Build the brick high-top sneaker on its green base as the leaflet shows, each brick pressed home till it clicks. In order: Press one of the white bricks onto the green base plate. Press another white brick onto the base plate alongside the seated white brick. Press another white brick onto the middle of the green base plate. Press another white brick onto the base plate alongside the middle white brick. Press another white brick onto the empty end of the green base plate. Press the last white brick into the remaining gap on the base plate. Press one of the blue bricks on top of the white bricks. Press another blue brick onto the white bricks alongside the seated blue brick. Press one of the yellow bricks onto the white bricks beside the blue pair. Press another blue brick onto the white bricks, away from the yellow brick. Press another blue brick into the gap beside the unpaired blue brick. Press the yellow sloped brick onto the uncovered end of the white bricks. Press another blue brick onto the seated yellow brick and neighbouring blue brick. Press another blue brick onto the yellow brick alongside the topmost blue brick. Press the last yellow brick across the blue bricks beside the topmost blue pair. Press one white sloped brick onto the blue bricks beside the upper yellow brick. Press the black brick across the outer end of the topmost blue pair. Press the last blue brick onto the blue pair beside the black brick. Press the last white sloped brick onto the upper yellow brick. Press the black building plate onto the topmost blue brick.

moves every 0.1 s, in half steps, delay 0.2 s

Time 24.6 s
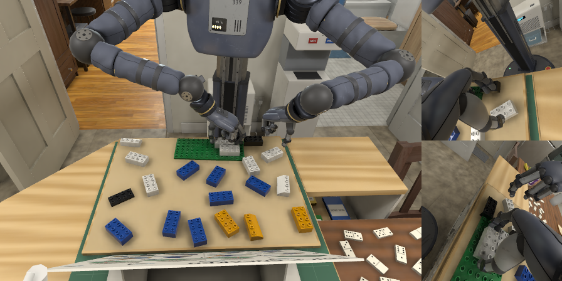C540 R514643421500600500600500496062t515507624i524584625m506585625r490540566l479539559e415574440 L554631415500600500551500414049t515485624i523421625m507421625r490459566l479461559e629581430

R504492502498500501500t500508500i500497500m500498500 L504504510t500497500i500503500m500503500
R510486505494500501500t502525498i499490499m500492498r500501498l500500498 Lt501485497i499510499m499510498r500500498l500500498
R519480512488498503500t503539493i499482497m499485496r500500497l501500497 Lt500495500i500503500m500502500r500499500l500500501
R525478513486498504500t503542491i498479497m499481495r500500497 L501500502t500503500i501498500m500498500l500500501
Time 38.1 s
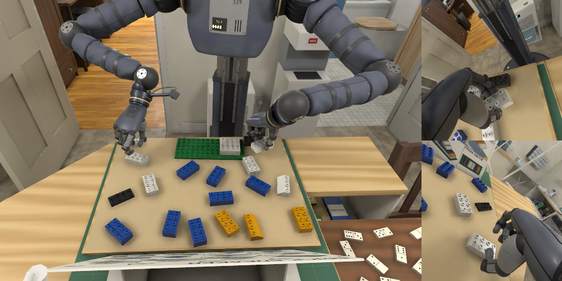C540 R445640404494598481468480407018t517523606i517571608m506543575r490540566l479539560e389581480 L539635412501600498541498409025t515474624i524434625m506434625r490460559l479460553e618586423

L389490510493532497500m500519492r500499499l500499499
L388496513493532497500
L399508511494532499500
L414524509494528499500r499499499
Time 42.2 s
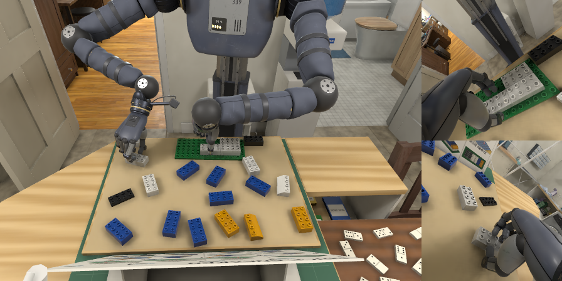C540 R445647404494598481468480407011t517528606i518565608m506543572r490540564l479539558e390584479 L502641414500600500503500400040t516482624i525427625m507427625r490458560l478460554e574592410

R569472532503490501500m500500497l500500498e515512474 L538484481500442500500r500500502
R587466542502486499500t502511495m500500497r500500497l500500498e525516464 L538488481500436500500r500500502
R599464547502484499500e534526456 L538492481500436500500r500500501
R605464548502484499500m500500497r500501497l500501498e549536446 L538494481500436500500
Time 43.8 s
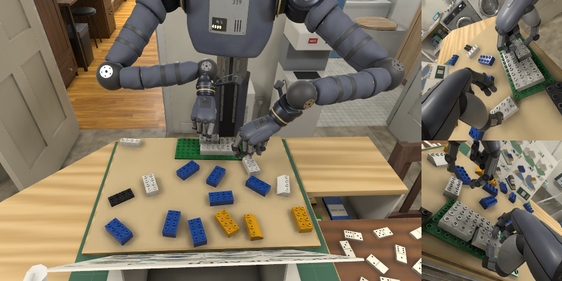C540 R500643424499599483495483401011t516528607i518564608m506544563r490542556l478541551e421604456 L531635399500600500598500518039t515481624i524427625m507427625r490460566l479461559e628589433

hold
hold
L500500500500500500500
R500500500
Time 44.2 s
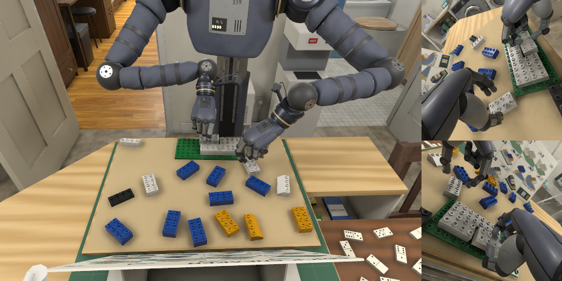C540 R500642424500599483495483401011t516528607i518564608m506544563r490542556l478541551e421604456 L533638398500600500597500526039t515481624i524427625m507427625r490460566l479461559e629589435

R506504494503504498500 L500510500
R511510488504506495500t503512494i502489495r499501500 L499520503500498500500
R511512491 L501528502
R503512498500502500500 L500530500
R498512501 L500524500
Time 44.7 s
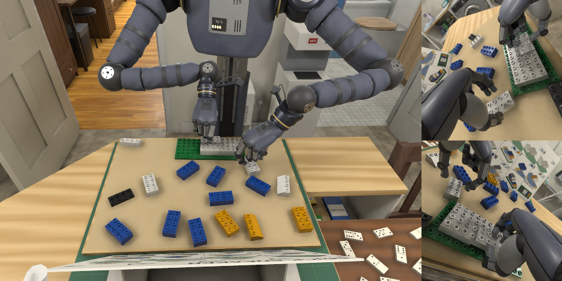C540 R502644422501599485492485401011t517528607i518564608m506544563r490543556l478541551e422605455 L533640398500600500596500527039t515481624i524427625m507427625r490460566l479461559e629590435

R495514503 L500518500
hold
hold
hold
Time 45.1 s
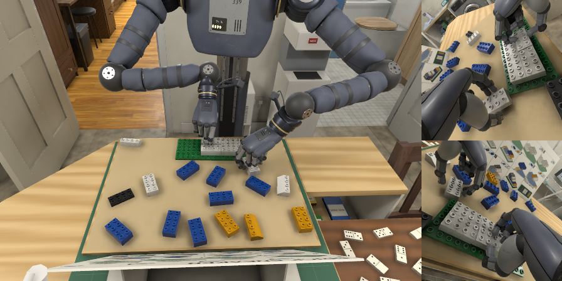C540 R502645422501599484492484402011t517528606i518565608m506544563r490543556l478541551e422606456 L533645398500600500596500527039t515481624i524427625m507427625r490460566l479461559e628592436

hold
L499500498
R497508502t502505498i501494498 Lt500495500i500504500m499505500
R497504502t500500501i500499500
R497500502t500498500i500501500 Lm500505500
R496496505t500497500i500503500 Lt500496500i500504500m500505500
R497492507t499495500i499504500 Lm500505500
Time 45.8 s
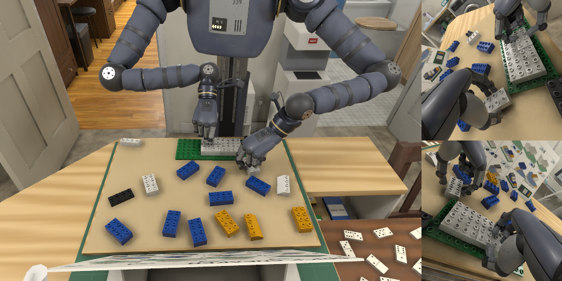C540 R502645422501599485492485401011t517528607i518565608m506544563r490543556l478541551e422606456 L533645398500600500596500527033t515477624i524429625m506430625r490460566l479461559e628592436

R498488508i499504500 Lt500501500i500504500m500499500
R496490512500496500500i499504500m500500501r500500501l500500501 Lt501493499i499502500m500504499
R490494522499486503500t500499500i499502500m500499505r500498503 Lt502477494i499508498m500510496r500500498l500500498
R489510523500486504500i500501500m500500506r501497504l501498505e478488506 Lt504464486i498515495m499517492r500500497
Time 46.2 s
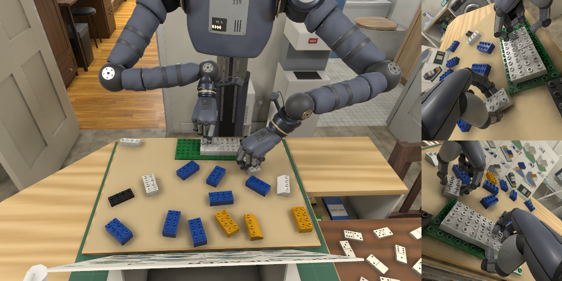C540 R501643423501599485492485401018t516524607i517569608m506544563r490543556l478541551e422606456 L533645398500600500596500527029t515477625i524433625m506433626r490460566l479461559e628592436

R494530513499492503500m500500506r500498507l500499503 Lt504462484i498518494m499519491r500500497l501500497
R498542501m500500506l501497504 Lt504462484i497519493m499520491r500500497
R501544502r500500504l501498503 Lr500500497l501499498
R499544503r500500502l501499503 Lr500500497l500499498
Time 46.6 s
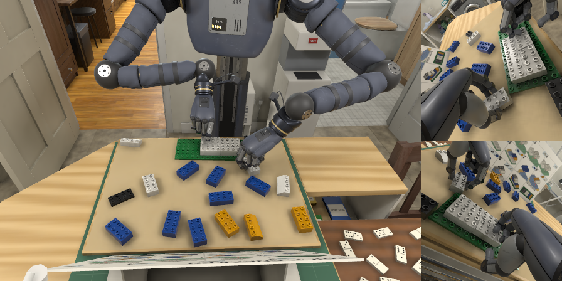C540 R500645427500599484500484401019t516523607i517570607m506544569r490540561l478540555e419604458 L533645398500600500596500527025t515474624i524433625m506433625r490460563l479461557e628592436

R499542503i499501506m500500501 Lr500500497l500500498
R499524503 Ll500500498
R500490504i499500508l500501501e503492486 Lr500499497l500499498
R499476503i499500508
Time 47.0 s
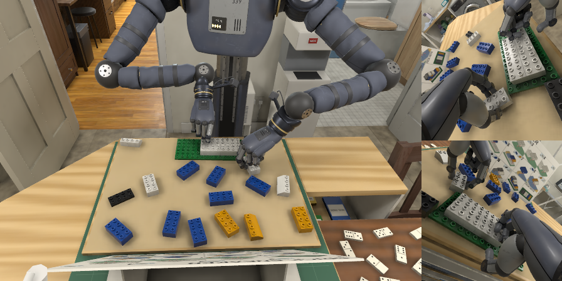C540 R500647426501598480499480402019t516523607i518570602m506544573r490540565l479538558e418605459 L533645398500600499596500527025t515474624i523433625m507434625r490460560l479460554e628592436

R499482498
Ri500500499 Lr500499499l500499499
Ri500499497m500500501r500500501
hold
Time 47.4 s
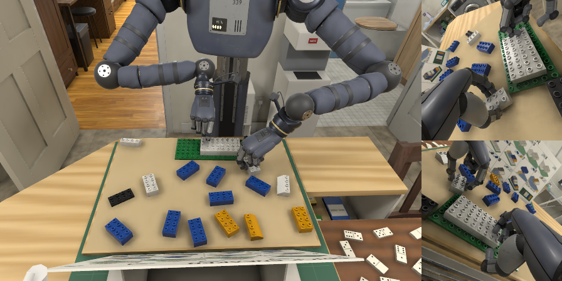C540 R500643427500599484500484401019t516523607i516571611m506544573r490540565l479539559e419604457 L533645398500600500596500527025t515474624i523433625m507434625r490459557l479459552e628592436

R498494497500498500500 Lt503462484r499499499
R495486491500492500500
R487484482500482500500
R476484473500468500500
